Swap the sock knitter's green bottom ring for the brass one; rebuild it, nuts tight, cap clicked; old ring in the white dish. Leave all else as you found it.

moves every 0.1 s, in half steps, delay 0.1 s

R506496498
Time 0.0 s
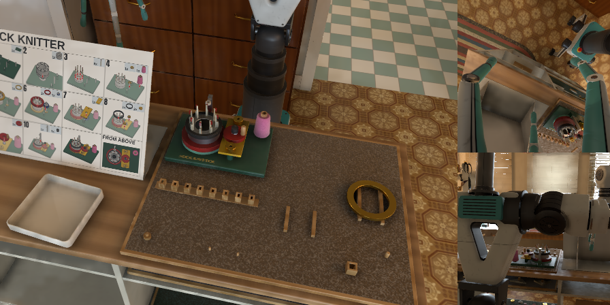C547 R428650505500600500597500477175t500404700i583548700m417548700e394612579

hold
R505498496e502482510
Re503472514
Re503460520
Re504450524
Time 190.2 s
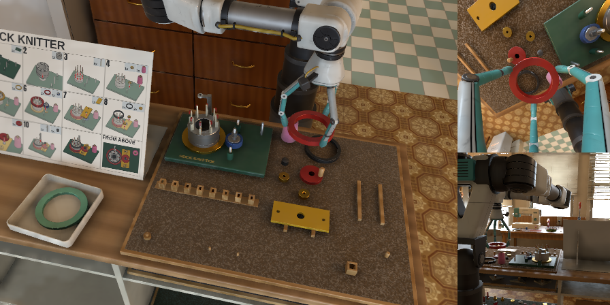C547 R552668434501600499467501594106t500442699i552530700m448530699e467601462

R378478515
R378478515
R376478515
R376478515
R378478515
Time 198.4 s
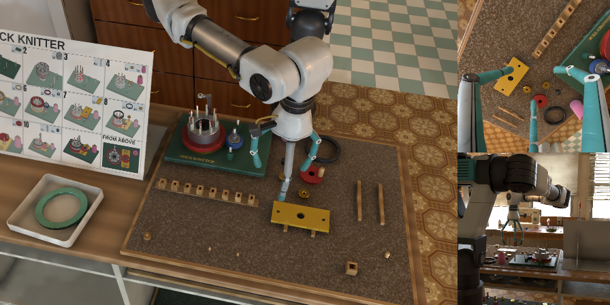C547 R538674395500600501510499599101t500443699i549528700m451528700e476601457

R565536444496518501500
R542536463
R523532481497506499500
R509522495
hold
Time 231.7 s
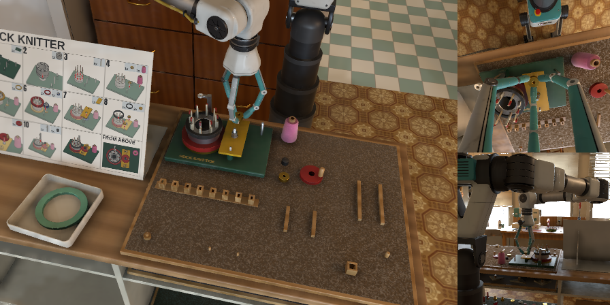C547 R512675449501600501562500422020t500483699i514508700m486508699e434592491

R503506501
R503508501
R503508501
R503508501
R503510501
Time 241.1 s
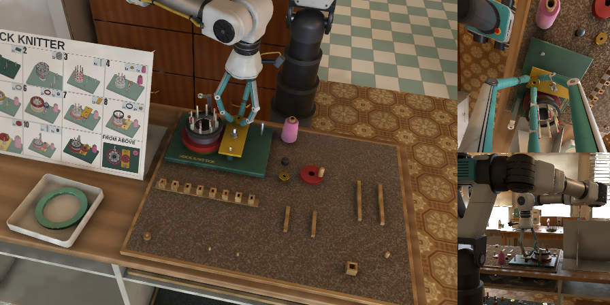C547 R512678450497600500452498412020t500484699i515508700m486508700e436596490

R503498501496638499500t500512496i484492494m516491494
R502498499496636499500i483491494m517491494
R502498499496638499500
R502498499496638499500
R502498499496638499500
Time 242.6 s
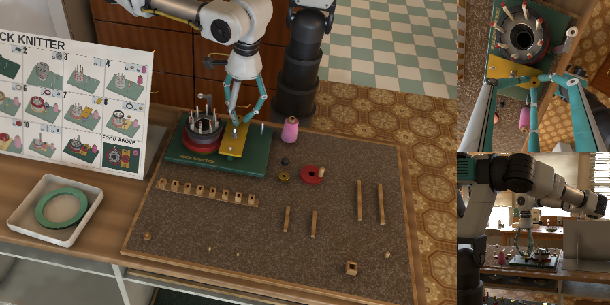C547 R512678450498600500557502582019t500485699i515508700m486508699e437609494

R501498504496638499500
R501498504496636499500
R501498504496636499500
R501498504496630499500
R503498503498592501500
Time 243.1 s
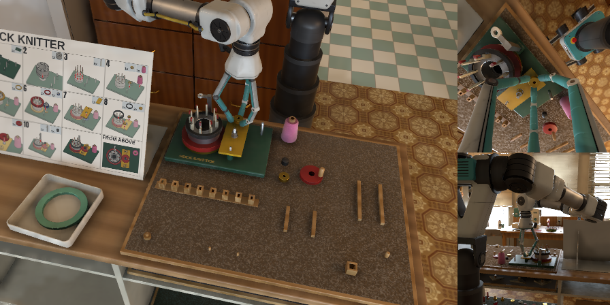C547 R512678450497600499600503503019t500485699i515508700m486508699e438613495

hold
R503498501500516500500
hold
hold
R503498503500490500500t500509497i486494495m513493495
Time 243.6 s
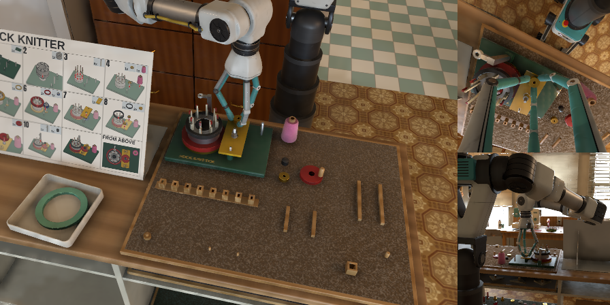C547 R512678450498600499596502473019t500485699i515508700m486508699e438615496

R503496501501476502500t500503499i495498499m504498499e494488500
R503496501501454502500t500499500i501500500m499500500
R503494501503430501500t500499500i502500500m500501500
R503492503503400501500t500498500i502500500m499501500
R504490501503378501500t500498500i502500500m499502500
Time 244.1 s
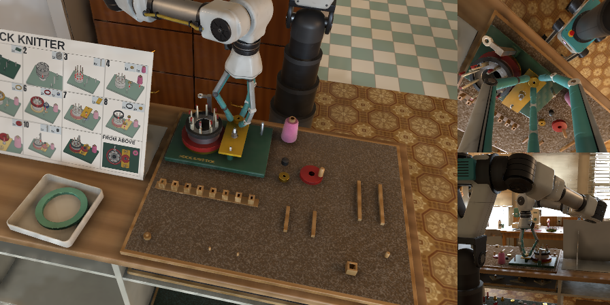C547 R512677450497600499599503513024t500483699i517510700m484509700e438613495

R504492501503364501500t500497500i502501500m498502500
R504494501504358501500
R503498501505356502500e492472496
R503498501504354501500t500499500i500500499
R504498501503354501500
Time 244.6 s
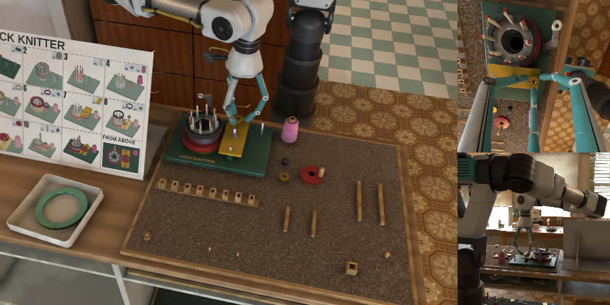C547 R512676450497600500537501593029t500480699i519511700m482511700e437607493

R504498501503354501500
R503498503503356501500
R503498503504356501500
R503498503504356501500
R503498501504356501500e495476498
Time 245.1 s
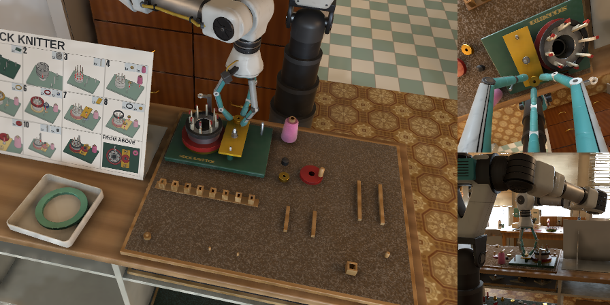C547 R512677450498600499434499575030t500479699i519511699m482511700e436603492

R503496501503356501500
R503498501503354501500
R501498504503354501500
R501498504504356501500
R501498504505356502500
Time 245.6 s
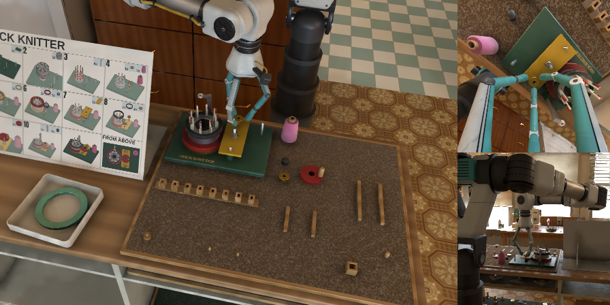C547 R512676450498600499401497485030t500479699i519511699m482511700e436600491

R503498501505356502500e494480500
R503498501503354501500
R503498501504354501500
R501498502504356501500
R500500500504356501500
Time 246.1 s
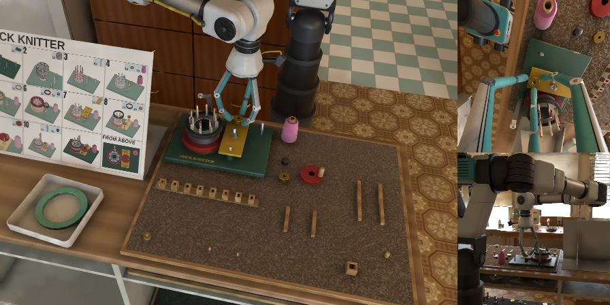C547 R512677450497600499479499402030t500479699i519511699m482511700e436595490

R500504500504356501500e496482501
R501506502503364501500
R501504502503404501500
R503500501501450502500
hold
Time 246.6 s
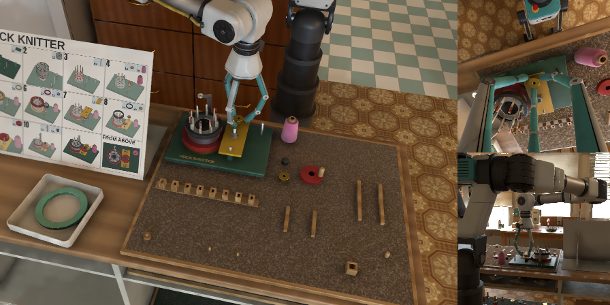C547 R512678450498600499558501418030t500479699i519511699m482511700e435593490

hold
hold
R503498501500506500500t500502500i498499500m503498499
R503498501500514500500t500504500i496498500m505496499
R503498501499526498500t500504500
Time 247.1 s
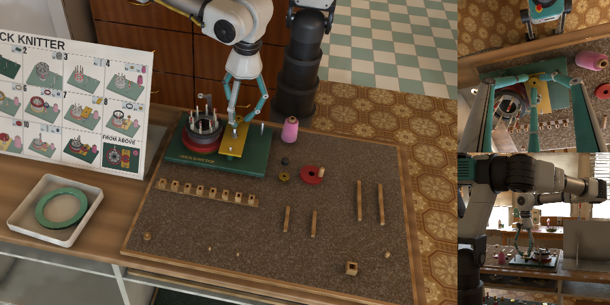C547 R512678450497600499558501419025t500481699i517510699m484509699e436593490

R503498501499540498500t500504500i496498500m499500500
R503498503497574499500t500499500i496498500m499500500
R503498503498606501500t500503499i495497498m506496498
R503498501496626499500t500508497i490495496m512493496
R503500501496634499500t500507498m510494497
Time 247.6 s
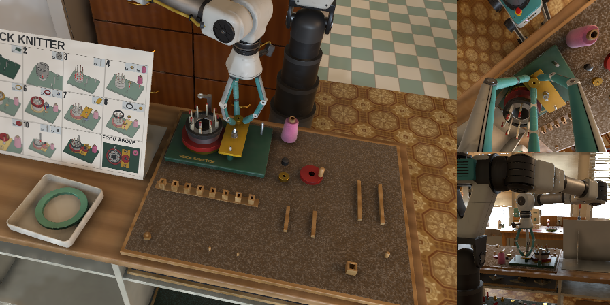C547 R512678450498600500503500400020t500484699i515506699m485509699e436595490

R503498501496636499500t500507498i489497496m511493496e498512507
R503498501497638499500
R502498499497638499500t500508498i486496496m512491496
R503498501496638499500t500507498i487497496m511491496
R503498501496638499500t500508497i486497495m513490495
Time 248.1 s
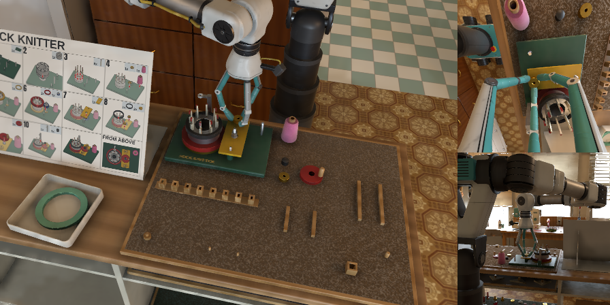C547 R512678450498600500415498447020t500484699i515506699m486509699e436599491

R503498501496638499500t500510497i484496495m514490495
R503498501496638499500t500508497i486497495m512490495e495512510
R501498502496638499500t500509497i484496495m514489494
R501498502496638499500t500510497m515489494
R501498502497638499500i483496494
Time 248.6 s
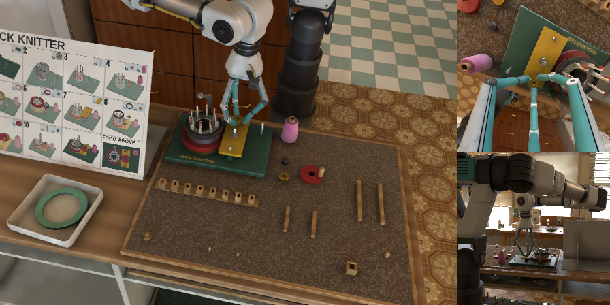C547 R512678450498600499408498538019t500485698i515506699m486509699e436601492

R503498501497638499500t500509498i485497495m513490495
R503498501497638499500t500510497i483496494m515489494
R503498501496638501500e500516506
R503498501496636501500
R503498501496636501500
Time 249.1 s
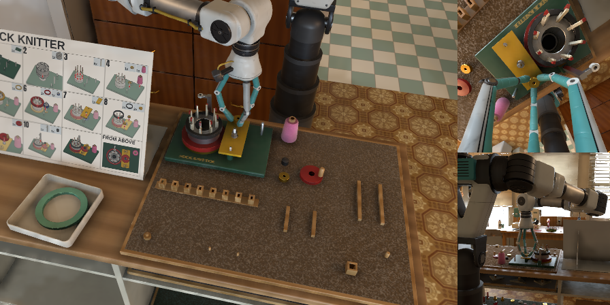C547 R512678450498600500497500600019t500485699i515506699m486509699e436607493

R503498501496638499500
R503498501496638499500
R503498501496638499500t500508498i486497496m513491495e500518511
R503498501496638499500t500509497i484497495m514490494
R503498501496638499500t500508498i485498496m513490495
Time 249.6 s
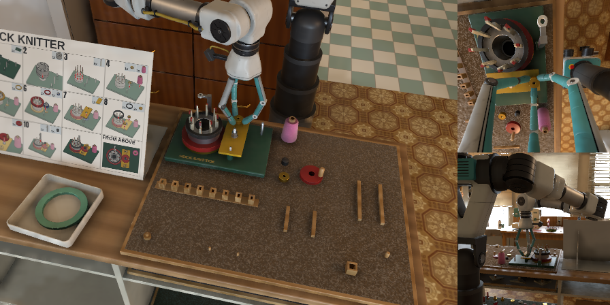C547 R512678450498600499579502561019t500485699i515506699m486509699e437611495

R503498501497638499500t500509497i483497495m514489494
R503498501497630499500t500510497i483496494m515489494
R503498501498592501500
hold
Rt500508498i486498496m513491495
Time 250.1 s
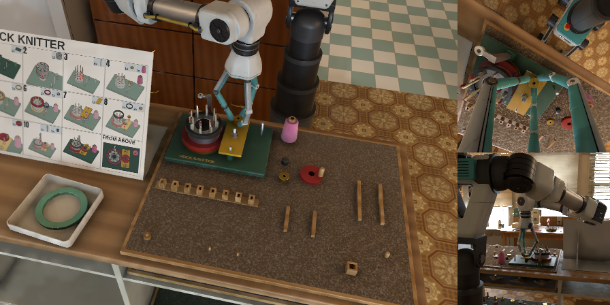C547 R512678450497600499597502475019t500485699i515506699m486509699e439616496

Rt500507498i487499497m511492496
Rt500508498i485498496m513490495
Rt500507498i488498496m510492496
R503498501500490500500t500502499i496499499m504497499
R502498499500478500500t500499500i501500500m500501500
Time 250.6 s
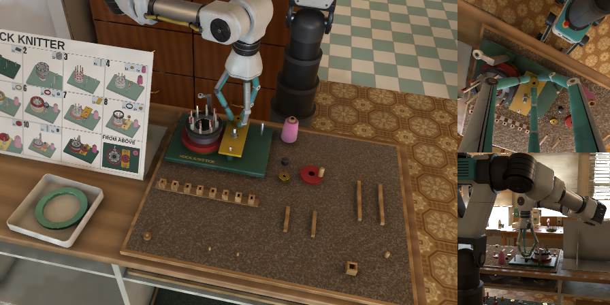C547 R512678450497600499597503474020t500484699i515507699m485509699e439616496

R502496499500456500500t500499500i501501500m499501500e490482502
R503494501503432501500t500498500i501501500m499501500
R504492501503400501500t500498500i502501500m498501500
R505492502504376501500t500498500
R503492503504362501500
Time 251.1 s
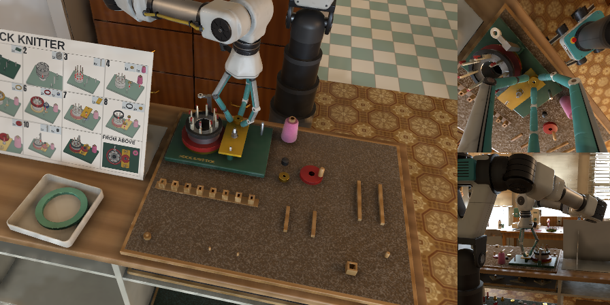C547 R512677450497600499597503522026t500481699i518508699m483510699e438613495

R503494501503358501500t500499500i501501500
R503498501503356501500t500499500
R504498501503356501500t500499500i500502500m499500500
R504498501504356501500e493472498
R504498501504356501500
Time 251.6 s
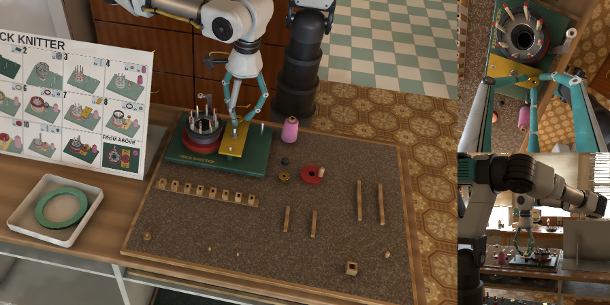C547 R512677450498600499516501599029t500479699i518510700m482510699e437607493

R503498501503356501500
R503498503503354501500
R501498504503354501500t500499500
R503498503504354501500
R503498501504356501500
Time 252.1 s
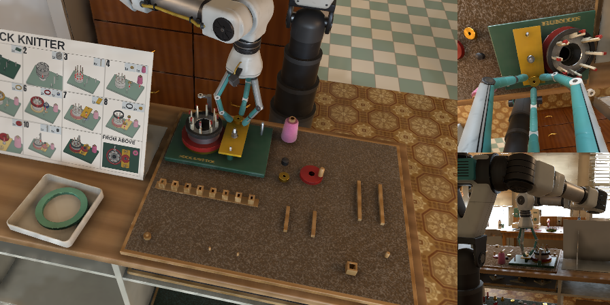C547 R512677450498600499419499558030t500478699i518511700m482510700e436603492

R503498501503356501500e497474497
R503496501503356501500
R501496504503356501500
R501498504504356501500
R501498502504356501500
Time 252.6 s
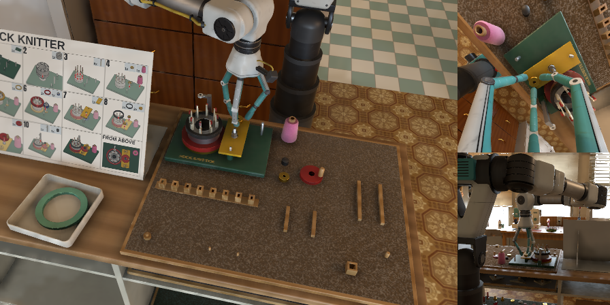C547 R512677450498600499411498454030t500478699i518511700m482510700e436598491

R503498501503354501500
R503498501503354501500
R501500502503356503500
R501502502503356503500
R500504500505356502500e496480499
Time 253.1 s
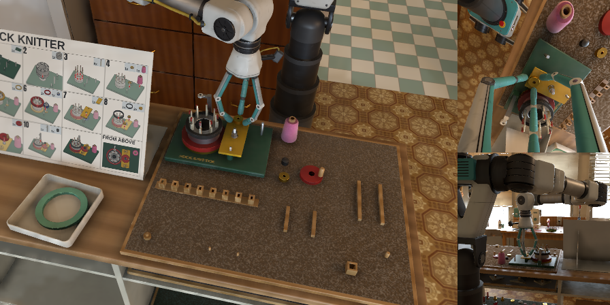C547 R512677450497600499500499400030t500478699i518511700m482510700e435595490

R501506502504362501500
R500502500503404501500
R503500501502450499500
R503498501
hold
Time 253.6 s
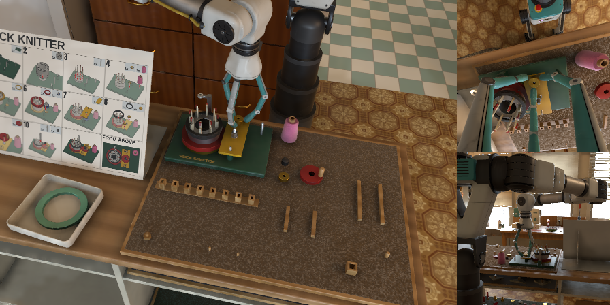C547 R512678450498600499561501421030t500478699i518511700m482510700e435593490

hold
R501498502499506503500t500502500i498499500m503499500
R501498502499514503500t500504500i496497500m504498500
R503496501498526501500t500504500i496497500m504498500
R503496501499542498500t500504500i499500500m504497500
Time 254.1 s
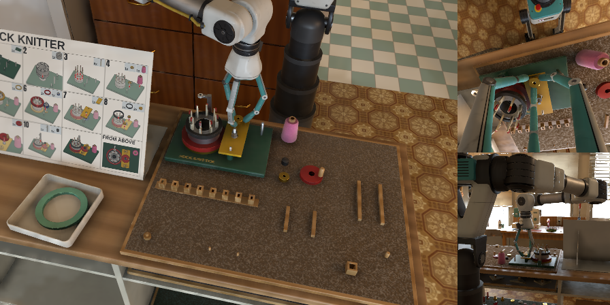C547 R512678450497600499555501416024t500482699i516509700m485509700e436593490

R503498501497574499500t500504501i500501500m501500500
R503498501497606499500t500504500
R505498502496626499500t500503499i492496498m506495498
R505498502496634499500t500507496i487492495m512491495
R504498501496638499500t500511495i482490493m517489493e498512507
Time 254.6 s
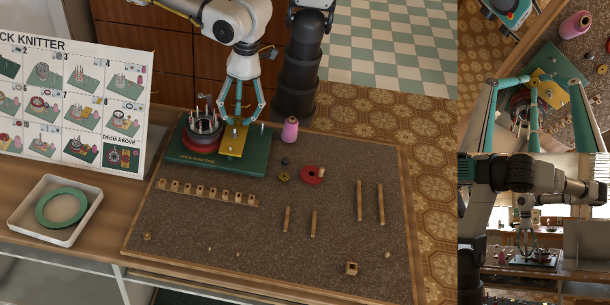C547 R512678450497600499482499402021t500484699i516508700m486508700e435596491

R504498501497638499500t500512496i483492494
R504496501496638499500
R504498501496638499500m516491494
R504498499496638499500
R502498499496638499500
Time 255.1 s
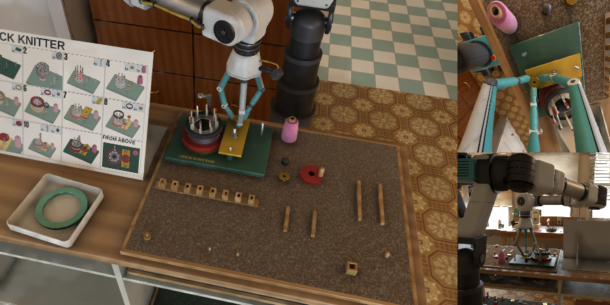C547 R512678450497600499410497457019t500485699i515508699m486508699e436599491

R502496499496638499500e495514510
R502498499496638499500
R502498499496638499500
R500498500496638499500
R500498500496638499500
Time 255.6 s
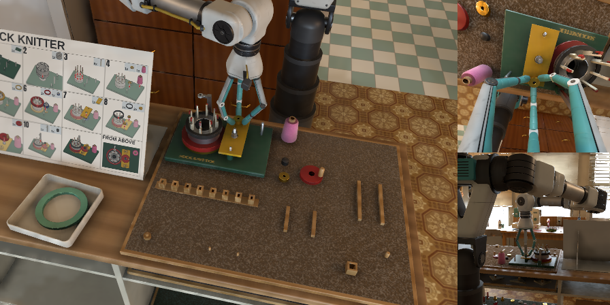C547 R512678450498600499418498557019t500485699i515508699m486507699e436603492

R500498500496638499500e499512509
R500498500496638499500
R500498500496638499500
R499498503496638499500
R499498503498638501500
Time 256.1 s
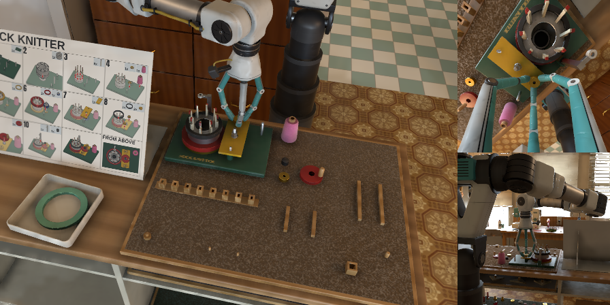C547 R512678450498600499518502598019t500485699i515509699m486508699e437608494

R499498503498638501500
R501498502498638501500t500510496i485491494m517492494
R501498504496638499500
R501498504496638499500e500518511
R501498504496638499500
